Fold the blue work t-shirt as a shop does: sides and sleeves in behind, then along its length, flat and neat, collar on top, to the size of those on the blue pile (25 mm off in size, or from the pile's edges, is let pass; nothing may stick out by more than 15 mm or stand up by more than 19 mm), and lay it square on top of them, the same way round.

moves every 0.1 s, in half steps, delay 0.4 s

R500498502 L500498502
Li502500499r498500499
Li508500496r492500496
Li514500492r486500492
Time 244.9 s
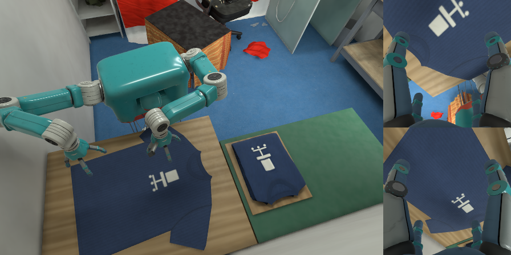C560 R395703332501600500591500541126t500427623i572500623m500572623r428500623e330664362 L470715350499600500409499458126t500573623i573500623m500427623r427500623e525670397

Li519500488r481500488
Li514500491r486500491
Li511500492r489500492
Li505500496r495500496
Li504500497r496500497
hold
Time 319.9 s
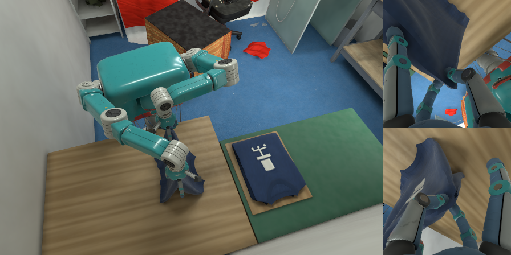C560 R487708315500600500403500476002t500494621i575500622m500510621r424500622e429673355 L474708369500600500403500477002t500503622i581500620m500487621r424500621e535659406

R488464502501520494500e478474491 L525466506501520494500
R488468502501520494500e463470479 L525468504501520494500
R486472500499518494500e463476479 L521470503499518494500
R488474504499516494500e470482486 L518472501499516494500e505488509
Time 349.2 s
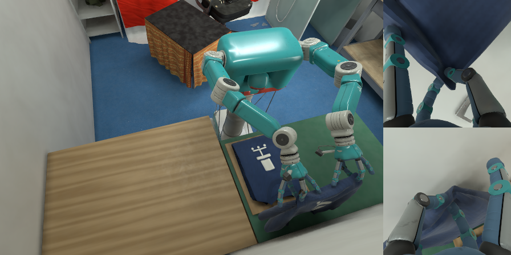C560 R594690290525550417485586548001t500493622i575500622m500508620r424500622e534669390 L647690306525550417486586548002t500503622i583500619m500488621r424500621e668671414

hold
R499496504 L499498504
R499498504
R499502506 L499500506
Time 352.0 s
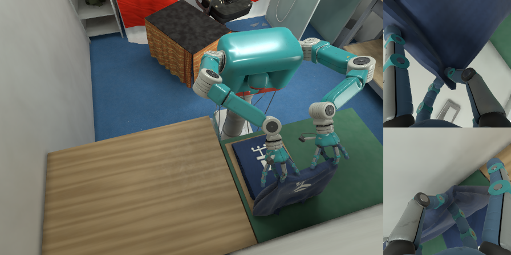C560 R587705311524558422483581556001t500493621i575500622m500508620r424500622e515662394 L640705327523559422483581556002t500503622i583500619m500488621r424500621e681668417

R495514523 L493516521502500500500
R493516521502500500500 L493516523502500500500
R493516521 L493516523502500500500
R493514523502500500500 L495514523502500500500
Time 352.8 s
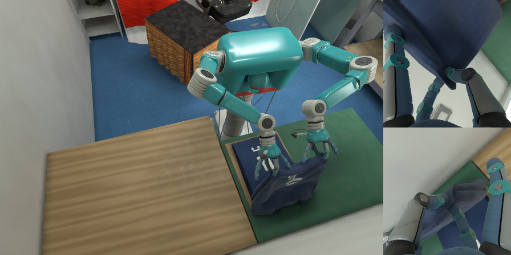C560 R584713320523561424483579558001t500493621i575500622m500508620r424500622e510662394 L637713336523561424482579558002t500503622i583500619m500488621r424500621e684669418

R493516521502500500500 L493516523504500499500
R493516521502500500500 L493516521
R493516523502500502500 L493516523502500502500
R493514523502500502500 L495514523
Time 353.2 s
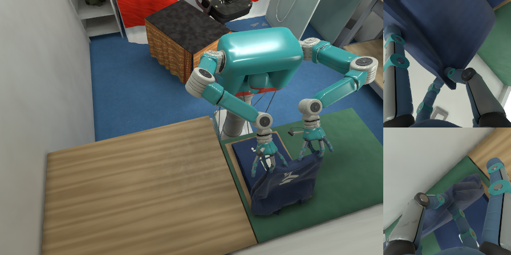C560 R583717324522562425482578560001t500493621i575500622m500508620r424500622e508662395 L636717340522562425482578559002t500503622i583500619m500488621r424500621e685669418

R493514523 L495514523
R493516521502500500500 L493516521502500500500
R493516521 L493516521
R495516521502500502500 L493516523502500502500
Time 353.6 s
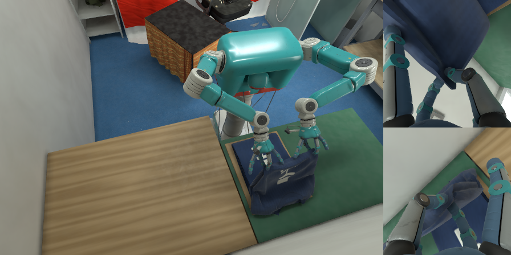C560 R582721329522564426481577561001t500493621i575500622m500508620r424500622e506663395 L635721345522564426481577561002t500503622i583500619m500488621r424500621e685670418

R495516523e498500502 L495516523502500502500e496498499
R493516523502500500500 L495516523504500499500e496496501
R493514523502500500500 L493514523e498502498
R493516521 L493514521
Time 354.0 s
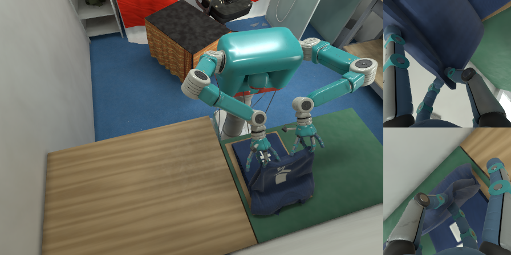C560 R580726333522565427481576562001t500493621i575500622m500508620r424500622e504664395 L633725349522565427481576562002t500503622i583500619m500488621r424500621e685671417

R493514521502500502500 L493514521502500502500
R493514521 L493514521
R495514519502500500500 L495512519
R496512517 L496512517502500500500
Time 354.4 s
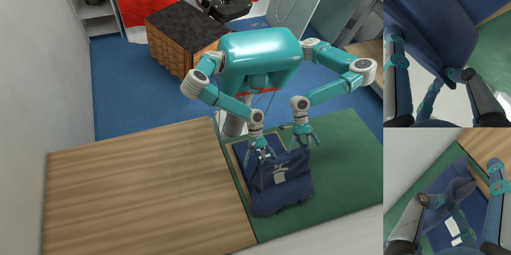C560 R579730338522566428481575563001t500493621i575500622m500508620r424500622e503665395 L632730354522566428481575563002t500503622i583500619m500488621r424500621e685671417

R496508515502502500500 L496510515
R498504512 L496506513
R497504509 L498504510
R499502506 L499502506
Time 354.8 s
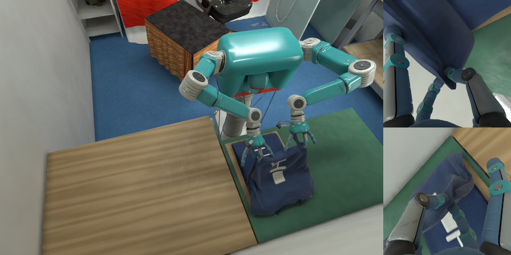C560 R578734342522567429480574564001t500493621i575500622m500508620r424500622e502666395 L631733358521567429480574564002t500503622i583500619m500488621r424500621e684673416

R499500504 L499500504
hold
hold
hold
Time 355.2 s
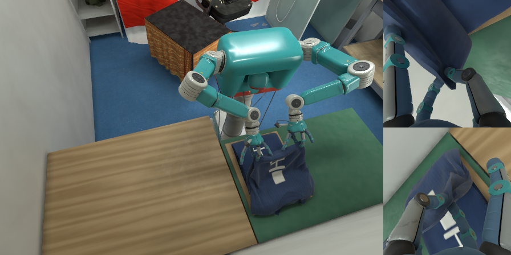C560 R577736344521568429481574565001t500493621i575500622m500508620r424500622e502667395 L630736360521568429480574565002t500503622i583500619m500488621r424500621e684674416

hold
hold
hold
hold
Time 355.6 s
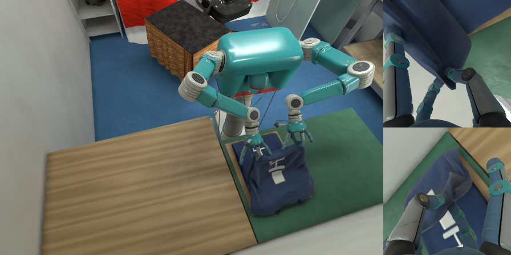C560 R577736344521568429481574565001t500493621i575500622m500508620r424500622e501667395 L630736361521568429480574565002t500503622i583500619m500488621r424500621e684674416

hold
hold
hold
hold
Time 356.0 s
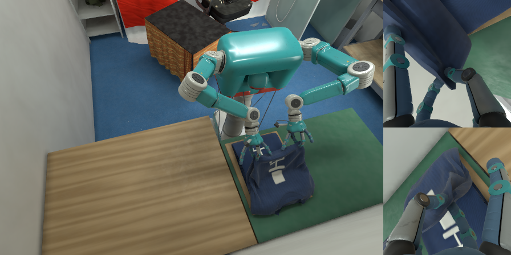C560 R577736344521568429481574565001t500493621i575500622m500508620r424500622e501667395 L630736361521568429480574565002t500503622i583500619m500488621r424500621e684674416

R499498504500498500500 L500498502500498500500
L499498504
R499500506500498500500 L499500506
R499502508 L499502508
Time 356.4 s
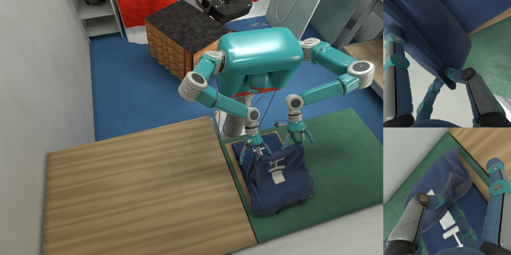C560 R577736344521568429481574565001t500493621i575500622m500508620r424500622e501667395 L630736361521568429480574565002t500503622i583500619m500488621r424500621e684674416

R498504510 L498504510
R496506511 L496504513502500500500
R496506513 L496506515
R496508515e500498500 L496508515
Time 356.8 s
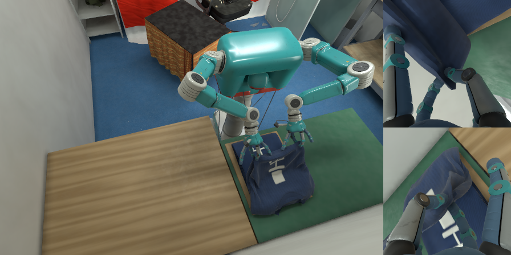C560 R577736345522568430480574565001t500493621i575500622m500508620r424500622e501668395 L630736361522568430480574565002t500503622i583500619m500488621r424500621e684674416

R494510517502500500500 L496512517
R495512519 L495512519
R493514521 L493514521
R493512521 L493514523
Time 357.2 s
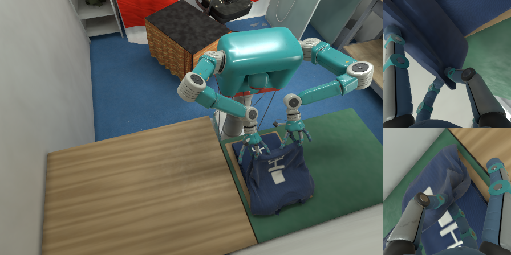C560 R576738347522568430480574565001t500493621i575500622m500508620r424500622e500669394 L629738363522568430480573565002t500503622i583500619m500488621r424500621e683674415

R495512523 L495514523
R493514523 L495514521502500502500
R493516521502500502500 L495514521
R493514521 L495514523
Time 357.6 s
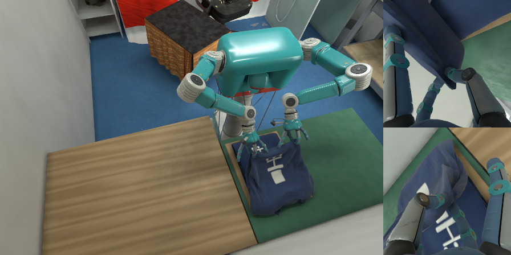C560 R575742351522568430480573565001t500493621i575500622m500508620r424500622e500669394 L628741367522568430480573565002t500503622i583500619m500488621r424500621e682676415

R495514523 L493514523
R495514521e506504497 L493514521
R493514521e504506497 L495514521
R493514521 L495514523502500500500
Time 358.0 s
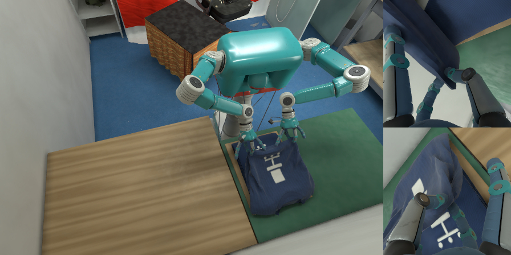C560 R574745355522569431479573566001t500493621i575500622m500508620r424500622e499672394 L627745371521569431479572566001t500503622i583500619m500488621r424500621e681678414

R493514523 L493514523
R493514523 L493514521
R495514523502500500500 L495514521
R495514521 L495514523
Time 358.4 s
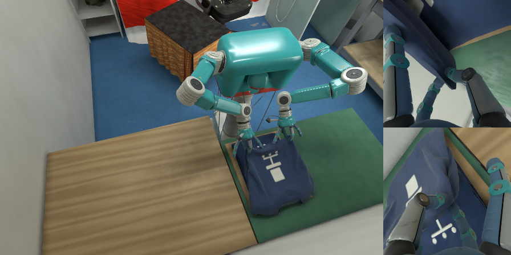C560 R572749359522569431479572566002t500493621i575500622m500508620r424500622e499673393 L626749376521569431479572566001t500503622i583500619m500488621r424500621e679680413

R493514521 L493514521
R493514521 L495514521
R493514523 L495514523502500500500
R493514523502500502500e505508495 L493514523
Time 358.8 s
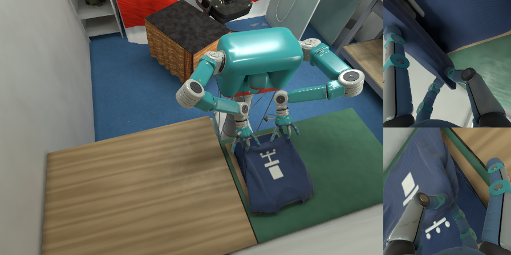C560 R571753364522569431479572566002t500493621i575500622m500508620r424500622e499676392 L624753380521570432479572567001t500503622i583500619m500488621r424500621e677683412

R493514521e512508496 L493514521
R495514521 L495514521
R495514521 L495514521
R493512519 L495512519500500502500
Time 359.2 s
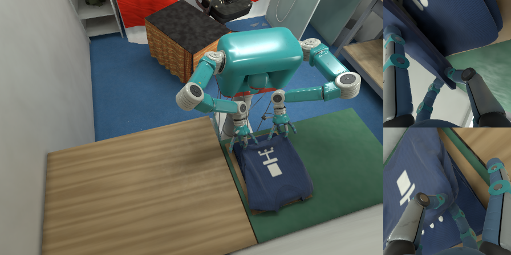C560 R569757369522570432479572567002t500493621i575500622m500508620r424500622e499680391 L623757385521570432479571567001t500503622i583500619m500488621r424500621e674686410

R495512519 L495510519
R494510517 L496508517502500500500
R496508515 L496508515
R496506513 L496506513
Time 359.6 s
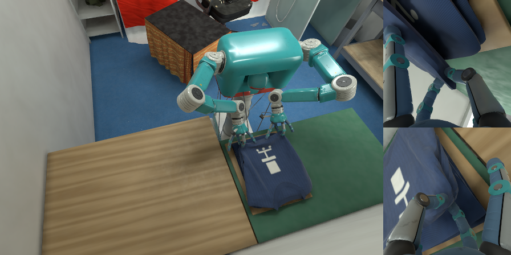C560 R568761373521570432479571567002t500493621i575500622m500508620r424500622e500682390 L622760389521570432479571567001t500503622i583500619m500488621r424500621e672689410

R498504510 L498504510
R497502509 L499504508
R497502507 L499502506
hold
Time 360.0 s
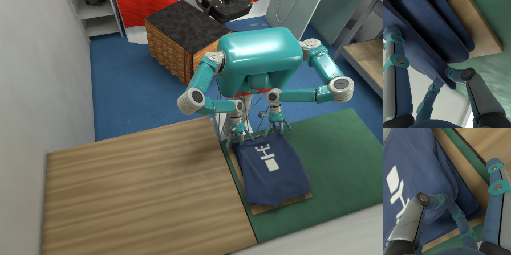C560 R567763376521570432479571567002t500493621i575500622m500508620r424500622e500685389 L621763392521571433479570568001t500503622i583500619m500488621r424500621e671691409

hold
hold
hold
hold
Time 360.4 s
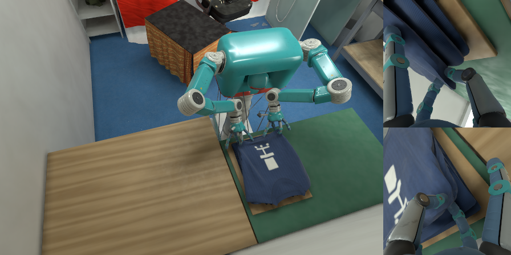C560 R567765377521570432479571567002t500493621i575500622m500508620r424500622e500687389 L620765394521571433479570568001t500503622i583500619m500488621r424500621e670692409

R498498502 L498498500
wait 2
L500498502
R500498502
hold
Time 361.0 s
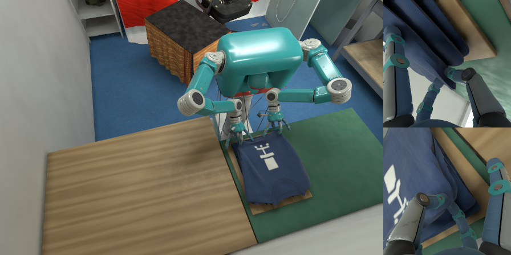C560 R567765377521570432479571567002t500493621i575500622m500508620r424500622e500687389 L620765394521571433479570568001t500503622i583500619m500488621r424500621e669692409

Rt500526477m500466467 Lt500473475i502500498m500536467
R499500506502502500500t500514488i506500497m500477482r495500497 L499500506t500486487i504500497m500524481r495500498
R500504510t500488500i512500494m500507500r488500494 L500504512498500500500t500511499i506500496m500495499r489500494
R499502508t500467502i519500488m500532503r485500491 Lt500532502i511500492m500471503r485500491
Rt500467502m500538503r487500491e508496499 Lt500537501m500465503
Rt500474501i510500492 L498498502t500534500i506500495m500470502r491500493
